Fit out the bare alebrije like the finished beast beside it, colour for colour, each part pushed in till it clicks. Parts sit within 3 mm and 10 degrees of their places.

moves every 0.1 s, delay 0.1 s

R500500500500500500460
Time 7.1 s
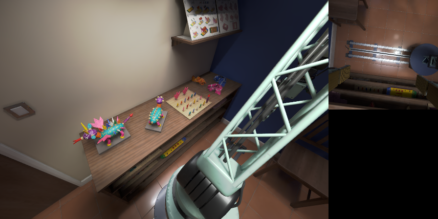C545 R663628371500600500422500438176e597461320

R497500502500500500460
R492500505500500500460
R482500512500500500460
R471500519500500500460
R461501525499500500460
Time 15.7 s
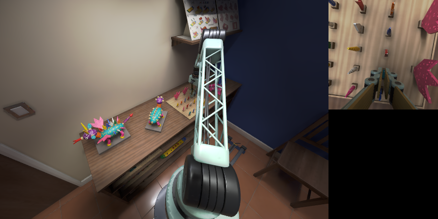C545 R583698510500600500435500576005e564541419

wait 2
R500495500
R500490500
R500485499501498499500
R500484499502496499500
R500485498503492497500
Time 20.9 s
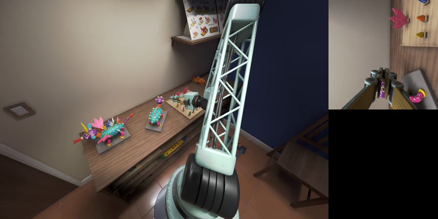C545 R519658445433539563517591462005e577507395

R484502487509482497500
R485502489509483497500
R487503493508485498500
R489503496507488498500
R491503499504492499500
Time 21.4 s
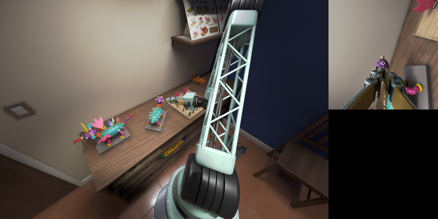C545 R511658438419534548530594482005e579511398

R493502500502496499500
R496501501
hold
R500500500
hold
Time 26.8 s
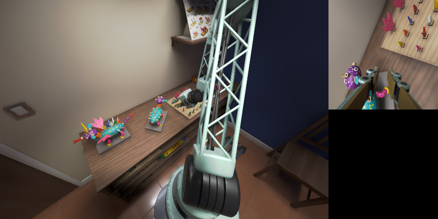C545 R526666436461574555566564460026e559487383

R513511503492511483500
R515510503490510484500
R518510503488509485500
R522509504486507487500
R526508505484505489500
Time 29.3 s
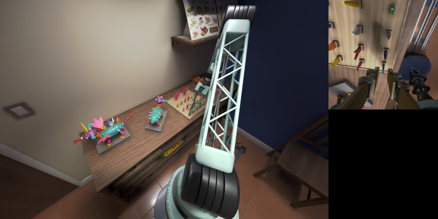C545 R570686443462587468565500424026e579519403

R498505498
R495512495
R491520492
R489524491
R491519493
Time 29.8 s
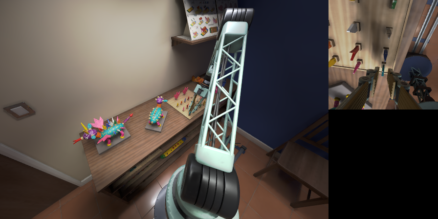C545 R568692441462587468565500424026e579521405

R495512496
R498505497
R499502499
R500500500
R500500500500500500474
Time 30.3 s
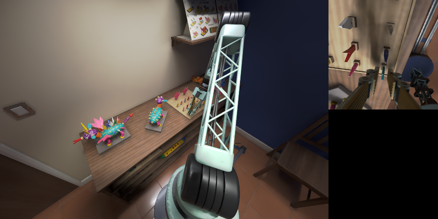C545 R566697439462587468565500424026e578524407

hold
hold
hold
hold
hold
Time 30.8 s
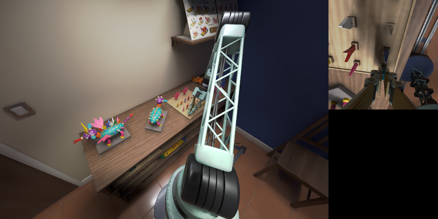C545 R566697439462587468565500424005e578524406

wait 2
R500496500
R500490501
R499483503501501500500
R497479506502503500500
R492474515505507500500
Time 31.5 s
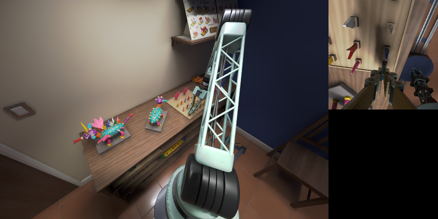C545 R565693440462587469564500423005e577521405

R486471525508511500500
R480470533510513500500
R476472538511514499500
R471476541511515499500
R468480541511515500500
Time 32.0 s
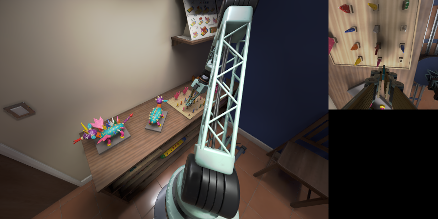C545 R557678454459591488549510413005e571506397

R465485541510515500500
R462489540510516499500
R459493538510516498500
R458493536509516498500
R457494535509517497500
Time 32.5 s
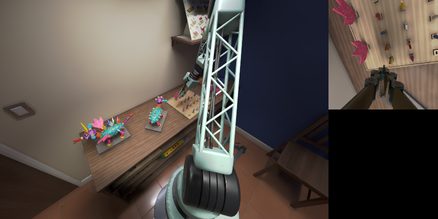C545 R538671475463592513524524406005e557498394

R456496535508517496500
R455496532508517495500
R455495530508517494500
R455494526509517494500
R456493523510517494500
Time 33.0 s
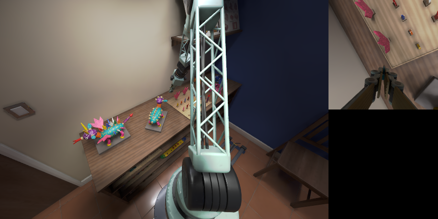C545 R516668492477591534498534406005e535496394

R460494518510516494500
R463494514509515494500
R464493511510514495500
R464492508512514495500
R464491506514515496500
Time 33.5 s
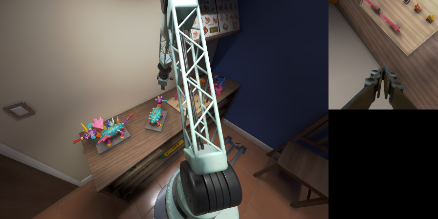C545 R496666500497586551477550416005e510495392

R466494500513515496500
R469495496513515496500
R471496491512515495500
R475496485511516495500
R479497480510516494500
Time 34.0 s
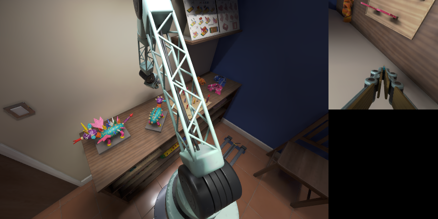C545 R479662500518572567461568438005e486499388

R482497476510516493500
R484498473509517493500
R487498469508518492500
R489498465507518492500
R489499461507518492500
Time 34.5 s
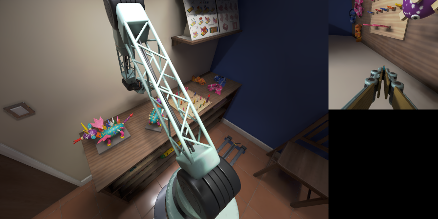C545 R470659487544557569453580463005e463507382

R490499458507518492500
R493499455507518491500
R495499454508517491500
R498500454508517491500
R500501455507517491500
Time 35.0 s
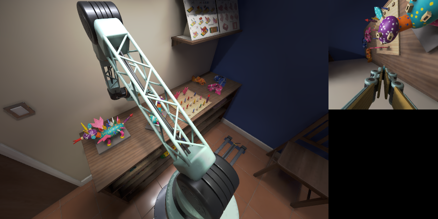C545 R465658465569541559456589488005e442517375

R504503463506516492500
R507504474505514494500
R509505485503510496500
R509505493502506497500
R507503497
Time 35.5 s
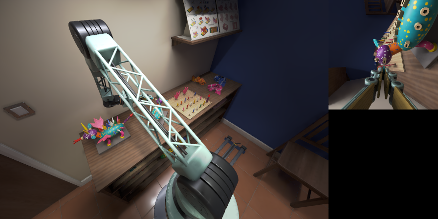C545 R467658448585527545466594507005e431529374

hold
hold
hold
R501501500
R502501500500501500500
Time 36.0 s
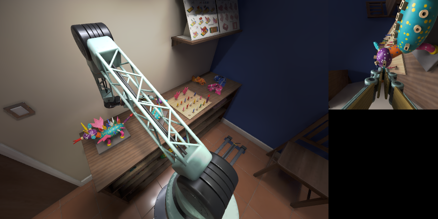C545 R469659448586526543468594509005e431530375

R502501500
R503501500
R503501500
R503501500
hold
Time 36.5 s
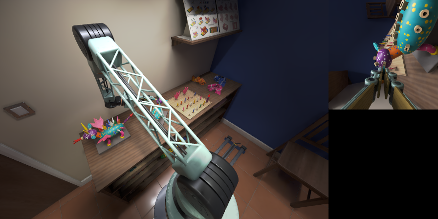C545 R470660448587526543468594509005e431531376

R501500499
hold
hold
R502501500
R504502500
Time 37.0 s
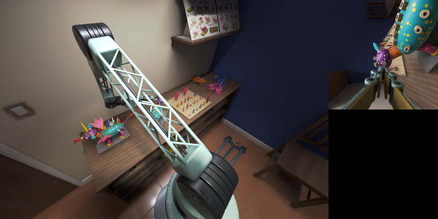C545 R470660447587526543468594509005e432531376

R506502499
R505502499
R504501499
hold
hold
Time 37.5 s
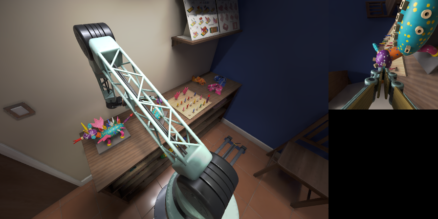C545 R472660447587526543468594509005e432531376

R500500500
R498500500
R498499500
hold
hold
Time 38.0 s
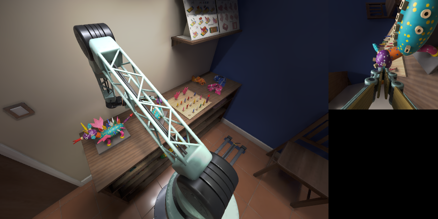C545 R472660447587526542468594509005e432531376

R500500500
hold
hold
hold
R499500500500501500510
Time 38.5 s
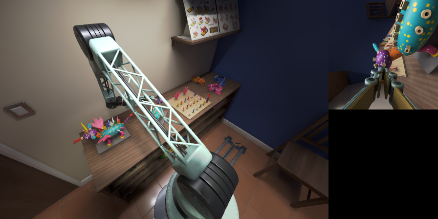C545 R472660447587526543468594509005e432531376

hold
R499500500500500500500
hold
hold
hold
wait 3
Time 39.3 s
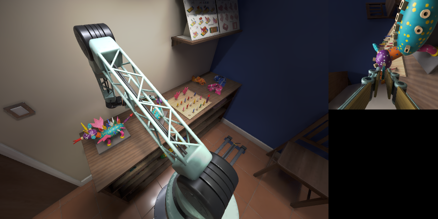C545 R472660447587526542468594510016e432531377

R494498497
R487496494500499500500
R480494491
R479493491500499500500
R482493498499496502500
R488493507499492505512
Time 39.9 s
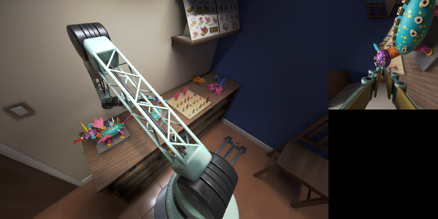C545 R465658444586526543468594509016e429530372

R496493520499488507500
R501494530498486509500
R510495539498485510500
R518495545498484510500
R524497548497483511500
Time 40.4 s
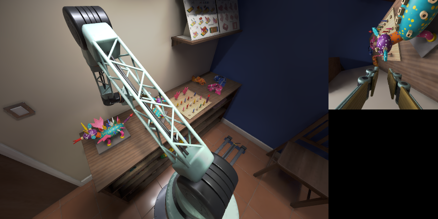C545 R463655456572536559456590499028e437517370

R527496547497483511500
R531496545496483512500
R533499543496483512500
R537501540496484511500
R538503537496484510500
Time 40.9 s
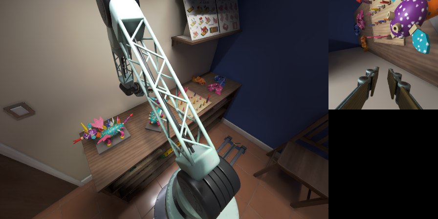C545 R477653480546551573443580480028e464502379

R539506533495485509500
R541508530495485509500
R543511527494486508500
R546511524494486507500
R549509521493487506500
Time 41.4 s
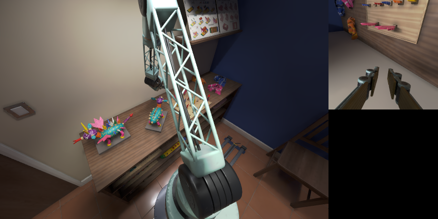C545 R498657498519562576440569459028e496496388

R552508518491489504500
R554506514490491502500
R555505510489493501500
R556504505488496499500
R555504501488498498500
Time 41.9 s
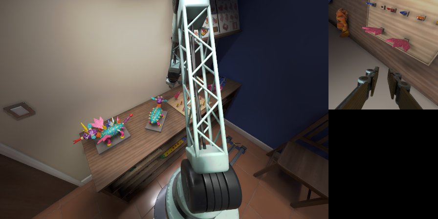C545 R525661506503574567446557439028e526495393

R553505496487498497500
R554509491487498497500
R552511487486498498500
R552511483486498498500
R554511480486498498500
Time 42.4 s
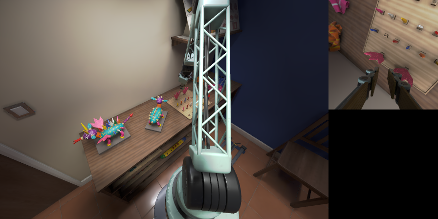C545 R552665504503588548451543424028e544495393

R552510478486497498500
R549510478486497498500
R549510477485497497500
R548511477485497494500
R547511477484496492500
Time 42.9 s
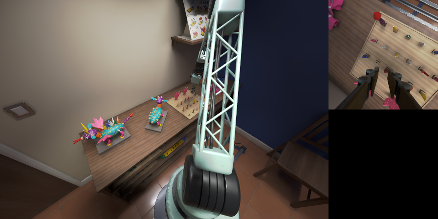C545 R580670492503597524457523413028e560500395

R543512479484496490500
R538513482484497488500
R530513485486498488500
R522512490488498489500
R513511494492498491500
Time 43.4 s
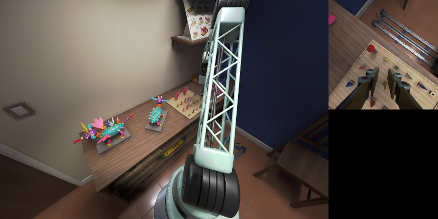C545 R602676481516599498465504407028e567510401

R505510498496499494500
R501507499
hold
hold
hold
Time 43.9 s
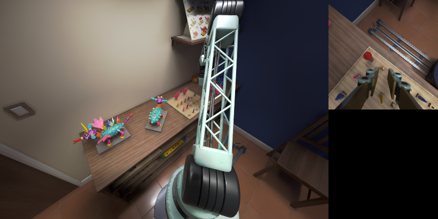C545 R606680479524597491466500406028e566515405

R501505500
R503511499
R505521499
R507528498
R507530498
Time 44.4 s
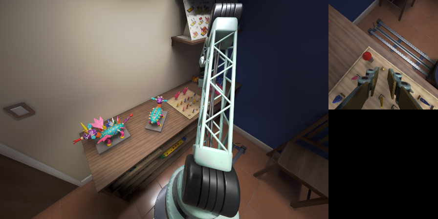C545 R607685479524597491466500406028e567518407

R507527498
R505518498
R503512499
R501504499
hold
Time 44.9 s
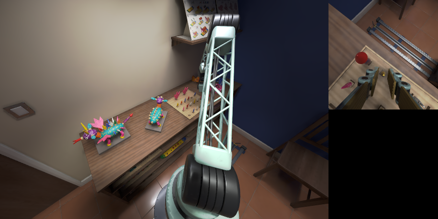C545 R609697478524597491466500406028e570526410

R500500500
R500500500500500500472
hold
hold
hold
